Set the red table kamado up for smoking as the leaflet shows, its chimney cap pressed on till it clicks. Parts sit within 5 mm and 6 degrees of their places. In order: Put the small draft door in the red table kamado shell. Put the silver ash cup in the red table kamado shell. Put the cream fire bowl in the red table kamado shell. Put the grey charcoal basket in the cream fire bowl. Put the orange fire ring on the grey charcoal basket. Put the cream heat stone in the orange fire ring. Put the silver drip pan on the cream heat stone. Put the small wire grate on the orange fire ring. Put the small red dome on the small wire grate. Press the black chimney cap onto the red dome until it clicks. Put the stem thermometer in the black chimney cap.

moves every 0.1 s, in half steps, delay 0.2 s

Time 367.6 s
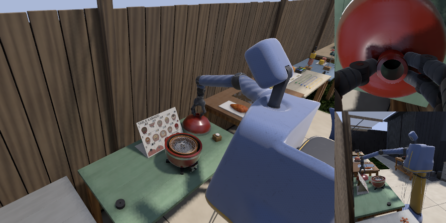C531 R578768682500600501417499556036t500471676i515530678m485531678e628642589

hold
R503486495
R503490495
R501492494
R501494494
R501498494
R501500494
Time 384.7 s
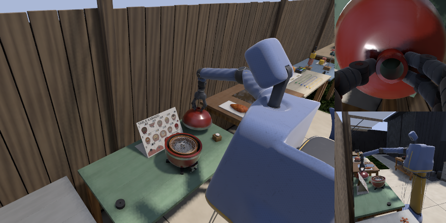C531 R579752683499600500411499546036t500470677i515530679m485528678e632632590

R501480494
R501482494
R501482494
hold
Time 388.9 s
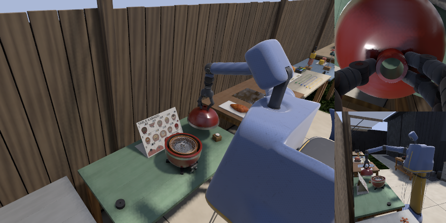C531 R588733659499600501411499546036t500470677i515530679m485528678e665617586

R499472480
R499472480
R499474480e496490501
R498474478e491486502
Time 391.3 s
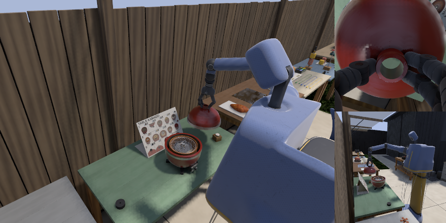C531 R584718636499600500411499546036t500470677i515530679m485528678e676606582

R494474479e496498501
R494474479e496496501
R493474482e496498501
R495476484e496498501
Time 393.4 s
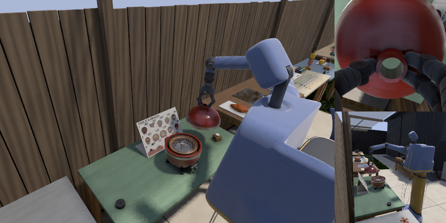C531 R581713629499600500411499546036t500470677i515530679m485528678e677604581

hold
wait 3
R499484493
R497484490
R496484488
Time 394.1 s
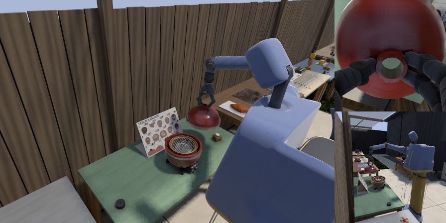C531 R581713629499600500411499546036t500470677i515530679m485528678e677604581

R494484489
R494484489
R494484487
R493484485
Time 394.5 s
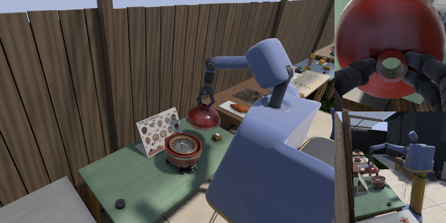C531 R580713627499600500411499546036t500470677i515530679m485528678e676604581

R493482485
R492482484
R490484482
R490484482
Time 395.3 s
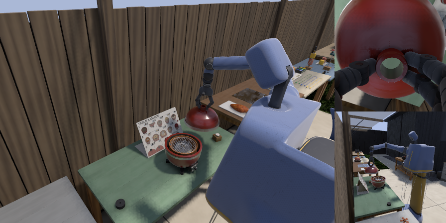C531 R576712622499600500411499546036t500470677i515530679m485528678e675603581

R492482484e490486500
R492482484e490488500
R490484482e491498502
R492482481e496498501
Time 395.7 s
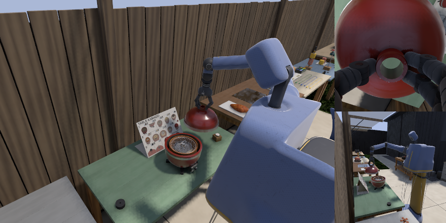C531 R575712619499600500411499546036t500470677i515530679m485528678e674599581

R493484482e496498501
R492482484e491498502
R492484484e491500502
R490482482e491498502
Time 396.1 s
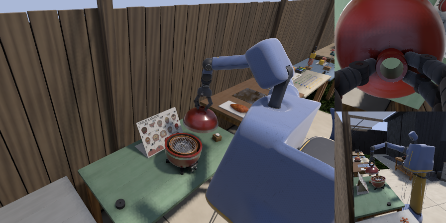C531 R573711617499600500411499546036t500470677i515530679m485528678e673599581

R490482482e494500502
R492482484e494502502
R492484484e496500501
R492484484e496500501
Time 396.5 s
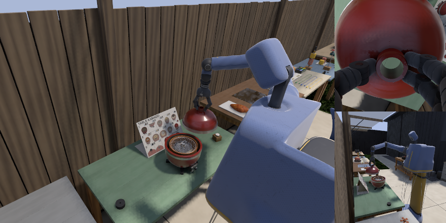C531 R571711613499600500411499546036t500470677i515530679m485528678e672599582

R492482484e491500502
R492482484e491498502
R490482482e496498501
R490484482e491500502
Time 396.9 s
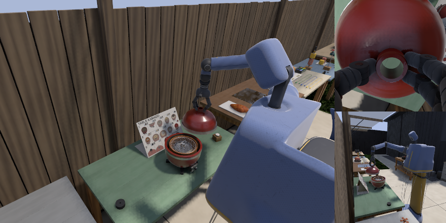C531 R569710610499600500411499546036t500470677i515530679m485528678e671598582

R492484484e491500502
R492484484e496498501
R492484484e496498501
R492482484e496498501
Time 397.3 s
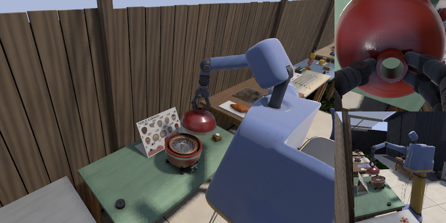C531 R567710608499600500411499546036t500470677i515530679m485528678e670598582

R492482484e491502502
R492484484e491502502
R492484484e493496501
R492482484e493496501
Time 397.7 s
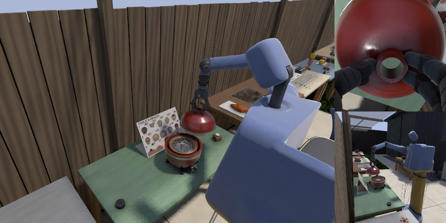C531 R565710605499600500411499546036t500470677i515530679m485528678e669598582

R492482481e496500501
R492484481e496500501
R492484484e496498501
R492484484e488498502
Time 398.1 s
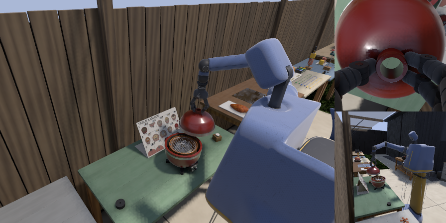C531 R563709602499600500411499546036t500470677i515530679m485528678e667597582

R492484484e493496501
R493484485e496500501
R494482487e496502501
R496484488e496500501
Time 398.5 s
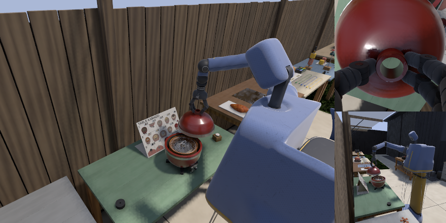C531 R562709599499600500411499546036t500470677i515530679m485528678e666596583

R496484488e493500501
R495484491e493500501
R496484493e497500500
R496484493
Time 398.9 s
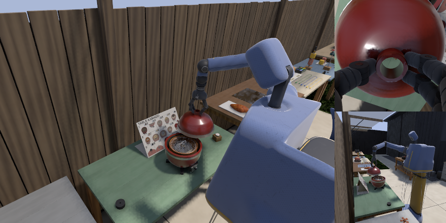C531 R561709597499600500411499546036t500470677i515530679m485528678e665596583

hold
hold
hold
hold
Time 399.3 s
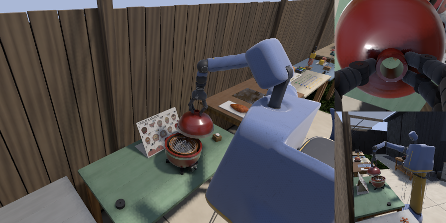C531 R560709596499600500411499546036t500470677i515530679m485528678e665596583

hold
hold
R501484494
R499484493
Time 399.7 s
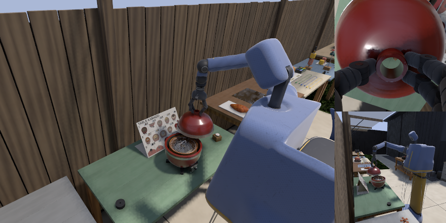C531 R560709597499600500411499546036t500470677i515530679m485528678e665596583

R496486493
R496486493
R495486491
R496484488
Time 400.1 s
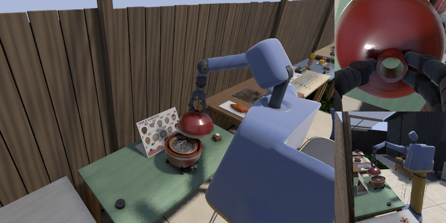C531 R560709596499600500411499546036t500470677i515530679m485528678e665596583

R494484487
R494486487
R493486485
R492486484
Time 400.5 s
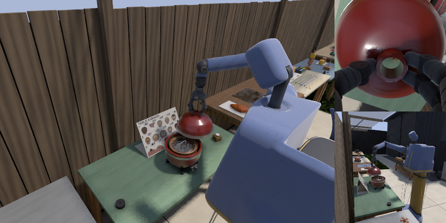C531 R559708594499600500411499546036t500470677i515530679m485528678e664596583

R492486484e493496501
R492486484e493496501
R492484484e493500501
R492484484e493500501
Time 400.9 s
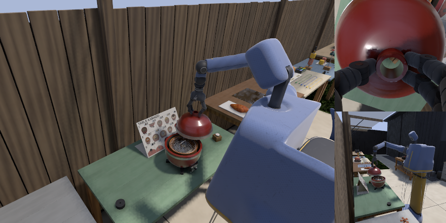C531 R557709592499600500411499546036t500470677i515530679m485528678e662595583

R493486482e493500501
R492486481e493498501
R490486482e491502502
R492486484e493498501
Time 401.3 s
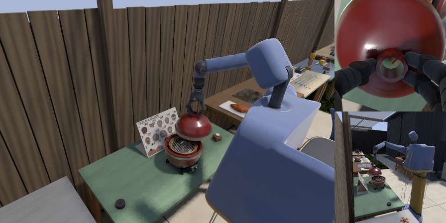C531 R555708589499600500411499546036t500470677i515530679m485528678e660595584

R492486484e493498501
R492486484e493500501
R492486484e493500501
R492486484e493500501
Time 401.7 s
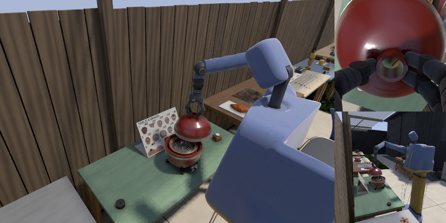C531 R553709586499600500411499546036t500470677i515530679m485528678e658594584

R492484484e493500501
R492484484e493502501
R490486482e493500501
R490486482e490500500
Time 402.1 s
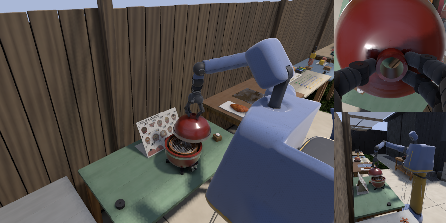C531 R551709583499600500411499546036t500470677i515530679m485528678e656594584

R492486484e494496499
R492486484e494496499
R492486484e493500501
R492486484e493500501
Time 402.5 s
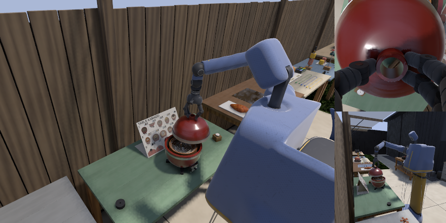C531 R549709580499600500411499546036t500470677i515530679m485528678e654594585

R492486484e493500501
R492486484e493502501
R490486482e493500501
R490486482e493500501
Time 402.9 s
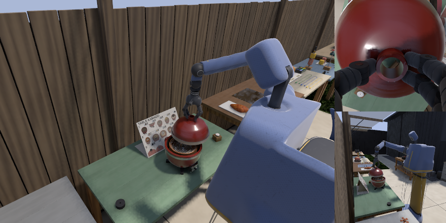C531 R548709577499600500411499546036t500470677i515530679m485528678e652594585

R492486484e493500501
R493488482e493502501
R493488482e492498499
R492486484e492498499
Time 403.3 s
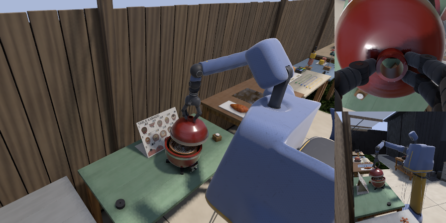C531 R546709574499600500411499546036t500470677i515530679m485528678e649594585

R492486484e493502501
R492488484e493500501
R492488484e493502501
R492486484e492498499
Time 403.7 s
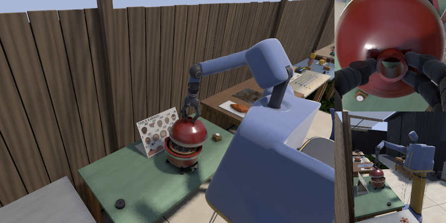C531 R544709571499600500411499546036t500470677i515530679m485528678e647593586

R492488484e492498499
R492488484e492498499
R493488482e493504501
R493486482e493504501
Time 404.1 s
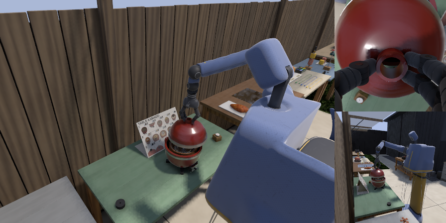C531 R542710568499600500411499546036t500470677i515530679m485528678e644593586

R492488484e492498499
R490488485e492498499
R492488484e493504501
R492488484e493502501
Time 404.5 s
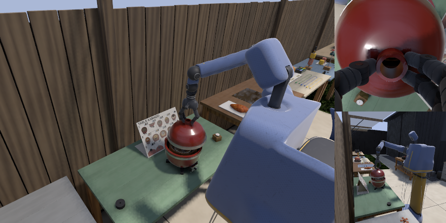C531 R540710565499600500411499546036t500470677i515530679m485528678e641593586

R492490484e492500499
R492490484e492500499
R492490484e492498499
R492490484e493502501
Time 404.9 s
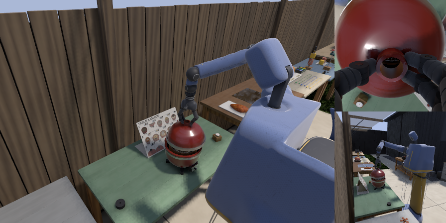C531 R538711562499600500411499546036t500470677i515530679m485528678e639593586

R492490484e493504501
R493492485e492502499
R493494485e492500499
R494494487e492504499
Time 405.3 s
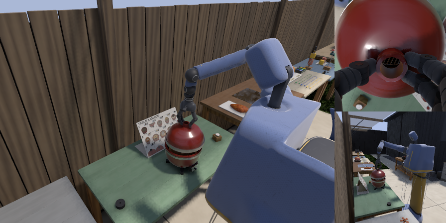C531 R537712560499600500411499546036t500470677i515530679m485528678e636593586

R494492487e496506501
R496494488e498506501
R497494490e497502500
R498494491e497506500
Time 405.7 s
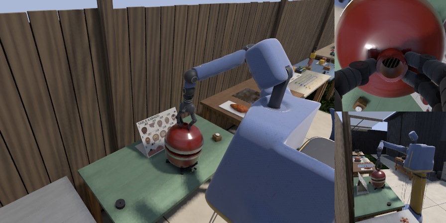C531 R535714557499600500411499546036t500470677i515530679m485528678e634594586

R498492494e500504500
R499492496e506502501
Re503502500
R502488496
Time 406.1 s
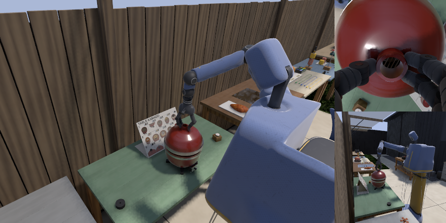C531 R534716557499600500411499546036t500470677i515530679m485528678e633595587

hold
hold
hold
hold
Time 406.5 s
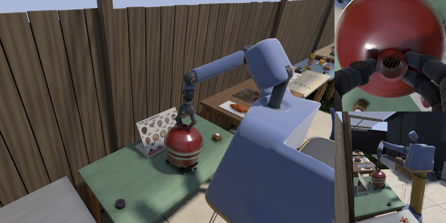C531 R535716557499600500411499546036t500470677i515530679m485528678e633595587

hold
R499488496
R499490496
R499490498
R499492498e499500498
R499492496e503502500
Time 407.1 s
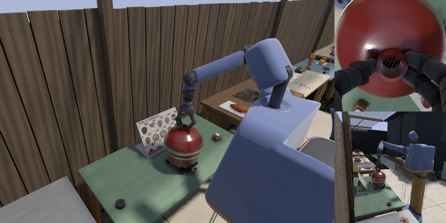C531 R534717557499600500411499546036t500470677i515530679m485528678e632596587

R499492496e503506500
R500492497e502502499
R500494497e503506500
R499494496e503506500
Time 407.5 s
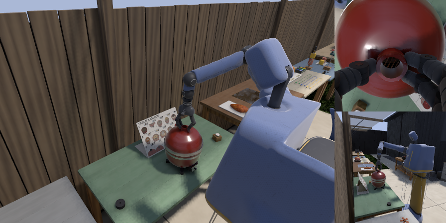C531 R534718557499600500411499546036t500470677i515530679m485528678e632596587

R501494494e503506500
R501492494e502500499
R500492497e502502499
R500492497e502502499
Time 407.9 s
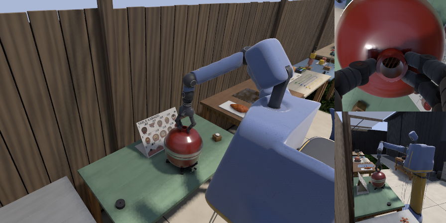C531 R534720557499600500411499546036t500470677i515530679m485528678e632597587

R500492497e506504501
R500492497e503506500
R500494497e503508500
R499492496e503506500
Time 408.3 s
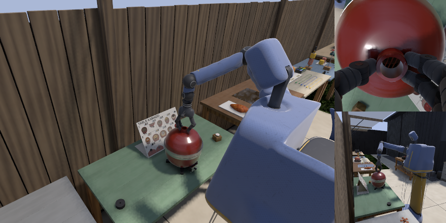C531 R534721557499600500411499546036t500470677i515530679m485528678e631598587

R499492496e502502499
R500492497
R500494497
R500496497
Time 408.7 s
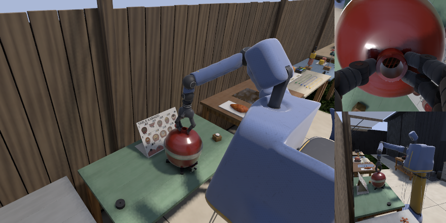C531 R534722557499600500411499546036t500470677i515529679m485528678e631599587

R499496496
hold
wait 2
R498492494
R498502494t500518494i500485496m500487496
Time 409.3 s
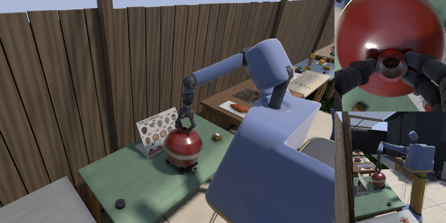C531 R535723557499600500411499546036t500470677i515529679m485528678e631599587

Rt500506499i500495499m500496499
Rt500499500i500501500m500501500
Rt500498500i500503500m500503500
R498500494t500498500i500504500m500504500
Rt500497500i500505500m500504500
